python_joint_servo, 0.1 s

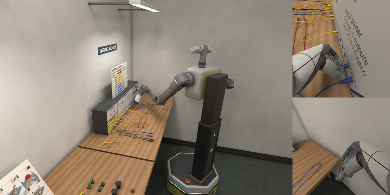R joints -20 63 -7 135 20 -49 97, 481 -399 183, 35 49 -80, 82 -57 0, 12, tips 16 30 122, 18 71 124, 7 47 80, -11 44 71. L joints 41 1 -16 57 -18 -95 164, 754 236 53, 63 8 -77, 54 -76 36, 0, tips 18 -39 122, 19 -60 123, 7 -48 68, -11 -47 60. Torso joints 804. Base. Camera -795 1497 932, 67 -64 -37, -69 -73 2
right.servo_j([-0.352, 1.104, -0.116, 2.363, 0.355, -0.860, 1.695])
right.gripper.move(0.012)
right.move_thumb(0.016, 0.030, 0.122)
right.move_index(0.018, 0.071, 0.124)
right.move_middle(0.007, 0.047, 0.080)
right.move_ring(-0.011, 0.044, 0.071)
left.servo_j([0.713, 0.026, -0.283, 0.988, -0.320, -1.664, 2.857])
left.gripper.move(0.000)
left.move_thumb(0.018, -0.039, 0.122)
left.move_index(0.019, -0.060, 0.123)
left.move_middle(0.007, -0.048, 0.068)
left.move_ring(-0.011, -0.047, 0.060)
torso.move(0.804)
base.move(0.000, 0.000, 0.000)

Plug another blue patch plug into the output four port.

right.servo_j([-0.348, 1.104, -0.119, 2.362, 0.355, -0.863, 1.695])
right.gripper.move(0.013)
right.move_thumb(0.017, 0.030, 0.122)
right.move_ring(-0.011, 0.043, 0.071)
left.servo_j([0.731, 0.032, -0.278, 0.957, -0.311, -1.645, 2.858])
left.move_thumb(0.021, -0.067, 0.109)
left.move_index(0.024, -0.036, 0.108)
left.move_ring(-0.012, -0.047, 0.060)
